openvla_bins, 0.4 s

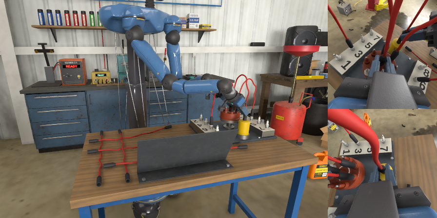R 451 18 1123, 64 61 47, 38 28 -88, 18. L 416 -40 1261, 57 73 -38, -71 21 -67, 18. Base. Camera 515, 0 -96 -30

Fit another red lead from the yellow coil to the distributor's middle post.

129 130 129 128 128 128 89 128 130 128 127 127 128 89 128 128 128
